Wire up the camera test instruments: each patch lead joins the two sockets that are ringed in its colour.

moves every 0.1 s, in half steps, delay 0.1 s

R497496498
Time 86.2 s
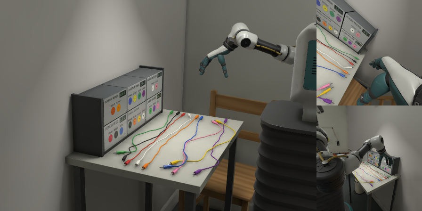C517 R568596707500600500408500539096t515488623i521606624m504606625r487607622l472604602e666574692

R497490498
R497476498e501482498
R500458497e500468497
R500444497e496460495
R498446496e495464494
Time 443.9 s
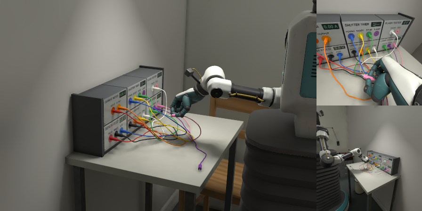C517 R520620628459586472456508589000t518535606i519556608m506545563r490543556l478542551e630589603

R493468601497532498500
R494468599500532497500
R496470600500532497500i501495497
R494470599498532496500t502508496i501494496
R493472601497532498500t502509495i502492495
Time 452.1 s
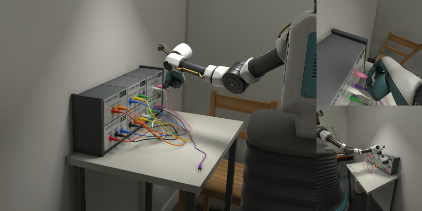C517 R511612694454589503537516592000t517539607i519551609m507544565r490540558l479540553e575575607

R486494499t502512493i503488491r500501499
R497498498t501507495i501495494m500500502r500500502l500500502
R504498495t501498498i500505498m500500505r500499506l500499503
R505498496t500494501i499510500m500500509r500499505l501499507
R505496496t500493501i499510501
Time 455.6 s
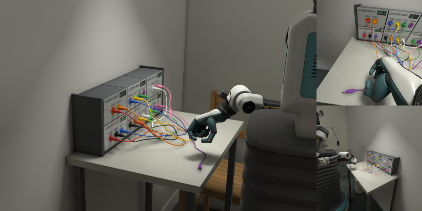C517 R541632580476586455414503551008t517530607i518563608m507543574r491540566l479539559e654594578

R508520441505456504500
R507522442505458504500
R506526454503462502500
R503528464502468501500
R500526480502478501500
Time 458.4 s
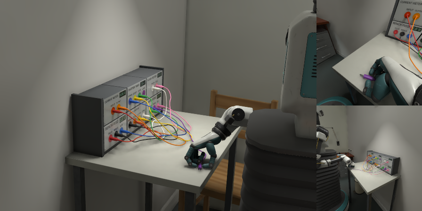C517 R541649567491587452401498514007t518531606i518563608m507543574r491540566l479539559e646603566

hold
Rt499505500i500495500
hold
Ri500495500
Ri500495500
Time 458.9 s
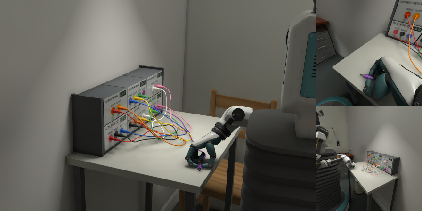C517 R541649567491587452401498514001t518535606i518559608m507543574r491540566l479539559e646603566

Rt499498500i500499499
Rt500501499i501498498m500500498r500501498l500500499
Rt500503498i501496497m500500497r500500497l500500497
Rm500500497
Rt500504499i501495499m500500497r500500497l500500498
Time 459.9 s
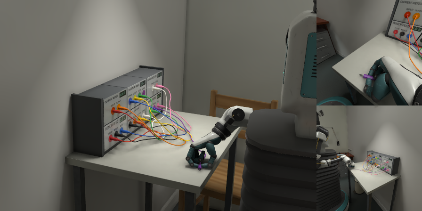C517 R541649567491587452401498514000t518535605i519556607m507543567r490540560l479541554e646603566

R498498499t501511494i502490494r500501498l500500498
R498492499498502499500t501513493i502488493m500501498l500501498
R498478499498508499500t501514493r500501499
R498462503498514499500t501510495i501491495m500501498r500501499
R493452512498522499500t501506497i496494497
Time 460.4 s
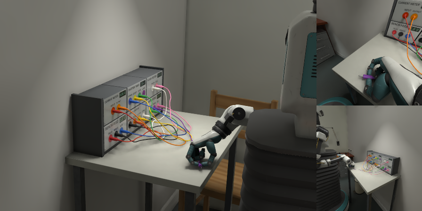C517 R541645568490587452402499519000t517536606i523556607m507544563r490541557l478542551e647602566

R486446527497528498500r499501499
R479448547495534496500t502506497
R473450565496538495500r500501499
R468456577496540495500
R465456581495540496500t501507497i501494497
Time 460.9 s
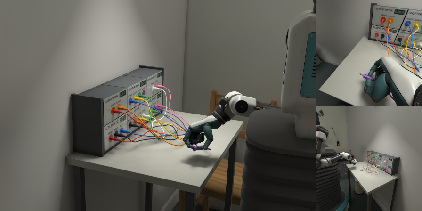C517 R536633580479586454411503546000t518535606i519556608m507545562r490542556l478542551e647599577

R463460583495540496500i501495497
R463460583496540495500
R465462581496540495500i501494497
R465462581498542496500t501506497
R465466581497542498500
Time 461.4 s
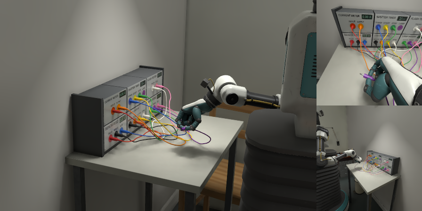C517 R527624602467585460432508573000t519536606i518556608m507545562r490542556l478542551e639594592

R465466581495540496500t501507497
R465466581496540495500t500506497
R465466581496540495500
R464468579496540495500
R466468580498540496500
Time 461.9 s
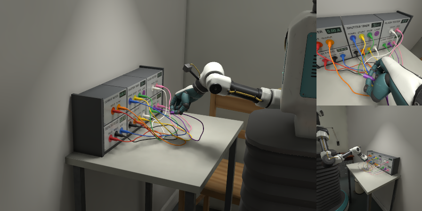C517 R518616623458585470462513591000t518536606i518557608m507545562r490542556l478542551e624595598

R466468580498540496500
R465470581495542496500
R465470581495542496500t501507497i502493496
R465472581498540496500t501509496i502491495
R466474577498540496500t501510495i502490494
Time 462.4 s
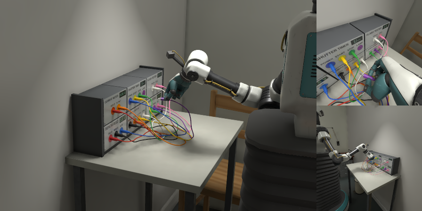C517 R509609644452586482496518598000t519536606i519557608m507545562r490542556l478542551e602595599

R465478574496540495500t501511494i501489493
R468488564496540495500t502513493i502487492
R471502551498536496500
R474516530498532496500
R478522516500528497500
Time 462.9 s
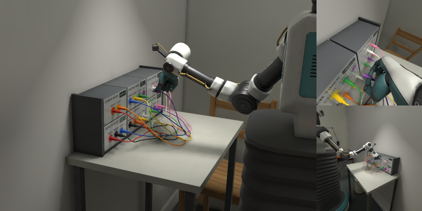C517 R501608660452587495527521594000t519536606i519556608m507545562r490542556l478542551e580590596

R485520506500522497500
R492514501500514500500t501509495i502491495r499501500
R496504499500506500500t500506497i501494497
hold
hold
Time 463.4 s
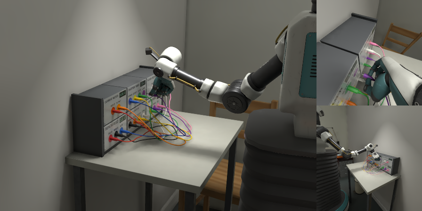C517 R498612661452588499538521590000t519536606i518556608m507545562r490543556l478542551e575589593

R502496497
hold
R500496497
R494496501502498501500
R490496503502496501500
R489496501502494501500
R489496501
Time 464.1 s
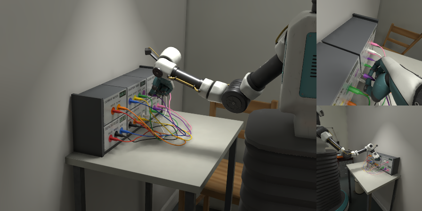C517 R497612662452588499536521591000t519536606i518556608m507545562r489543556l478542551e574588593

R489498501
R492496501
R496494499
R500492500
R500492500
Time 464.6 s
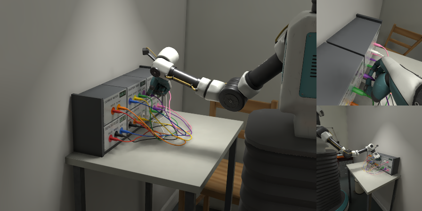C517 R495612663452588499535521591000t518536606i518556608m507545562r489543556l478542551e572587593

hold
hold
Rt501507497i501493496
Rt502509496i502491495
Rt502510495i502490494
Rt502513493i503487492
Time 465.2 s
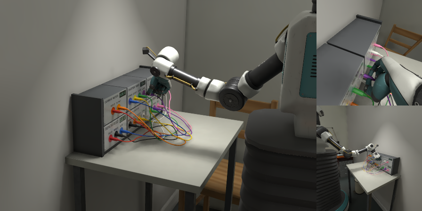C517 R495612663452588499535521591000t518536606i518556608m507545562r489543556l478542551e571587593

R497494498t502515491i503486490
R494494498t502516491i503485490
R490494500
R490494500i503484490
R490494500
hold
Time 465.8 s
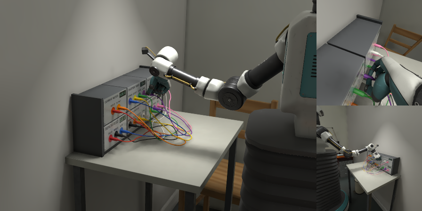C517 R494612663452588499535521591000t518536606i519556608m507545562r489543556l478542551e570586593

hold
hold
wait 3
Rt503515492i503485490
R500494497t501507497i501492496
R502494494t500499500i500499500
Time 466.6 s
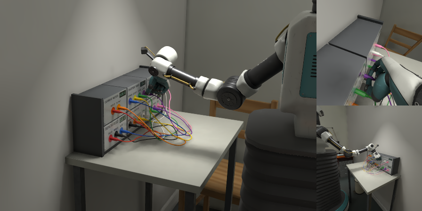C517 R493612663452588499535521591000t518536606i519557608m507545562r489543556l478542551e570586593

R508496493t500497500i500502500
R513498493t500496501i500504500
R527500491t500497501
R538502487t500505500i501494499m499499512r501497510l501497509
R535502487i501494499
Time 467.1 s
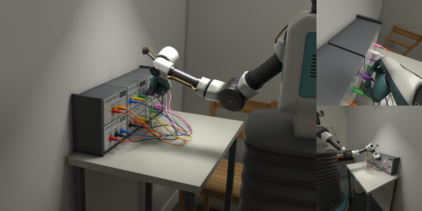C517 R496612662452588499535520592005t518532607i518560609m507544563r490543557l478541551e575589593

R522500492i501494499
R509498495i500495500
R502498497i500496500
Rt499502500i500496499
Rt500504500i501496499
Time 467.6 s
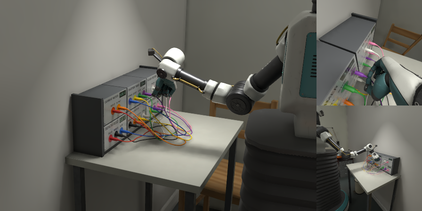C517 R500613661452588499535520592000t518538607i519551608m506544574r490540566l479539560e578591594

R498496499t500505500
R494494498t499501499i500498499
R488494499t500506496i501494495m500500499r500500499l500501499
R486494499t501511493i502490492m500500497r500500497l500500497
R483492502t501513492i502487491
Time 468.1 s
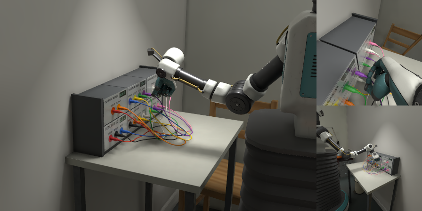C517 R499613661452588498535521591000t518539607i520551608m506544574r490540565l479539559e576590593

R479490504m500500497r500500497l501500497
R476492504m500500497r500500497
R475494503m500500497l501501497
R475492503m500500497r499500497
Rm500500497l500500498
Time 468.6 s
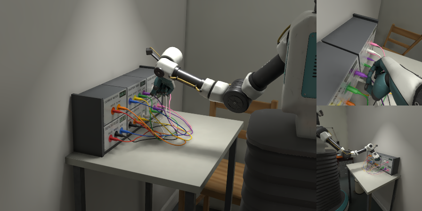C517 R498612662452588499535520591000t518539606i520551608m506544569r491540561l479540555e574589593

Rm500500497r500501497l500500498
Rm500500497
Rm501500497r500501498l500501498
R487496500t501511494i502490493m500500499r499500500l500501500
R498498499t500504496i500498496m500500504r500500503l500500503
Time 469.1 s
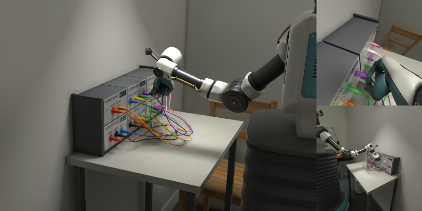C517 R498612662452588499535520591000t518539607i520551608m506544564r490541557l479540552e574589593

R506500499t500496499i499507499m500499506r500499504l500501505
R507500498t500493501i499510500m500499506r500499507l500500504
R505496496t500493501i499510501m500498504l500500503
R505490496t500494502i499505501m500499503r500501503
R507478498t500498500m500500502r500501502l500500501
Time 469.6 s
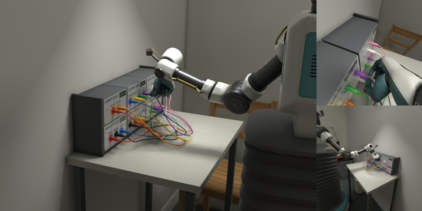C517 R498613662452588499535521592004t518532606i518562608m506542571r490540565l478540557e576590593

R513468500m500502503l500499501
R524460496t499493500i499507500m500501501
R537458488m500501501
R554458479l501500501
R570466468
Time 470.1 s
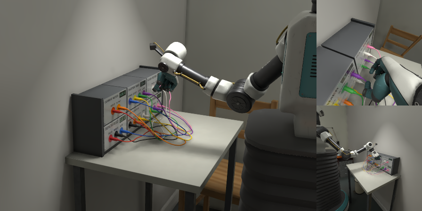C517 R504605661452587499535520591016t517525607i517568608m506543574r490540566l478540559e583590597

R582476460l501500501
R590488453
R585496452
R577502456
R559506467
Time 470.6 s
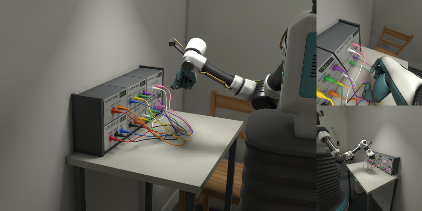C517 R524602651451587499535520592017t517524607i517569608m506543574r490541566l479540560e611590606

R540506475
R521504483
R507500491
hold
hold
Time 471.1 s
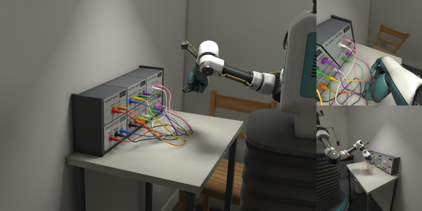C517 R532603647451587499535520592017t517524607i517569608m506543574r490541566l479540560e621584610

hold
hold
hold
hold
hold
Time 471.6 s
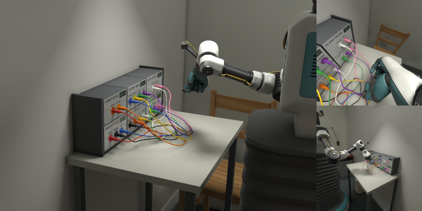C517 R532603647452588499535521592017t517524607i517569608m506543574r490541566l479540560e621584610

hold
hold
hold
hold
hold
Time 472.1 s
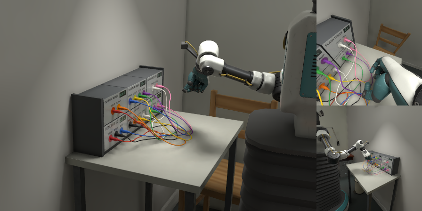C517 R532603647452588499535521592017t517524607i517569608m506543574r490541566l479540560e621584610

done
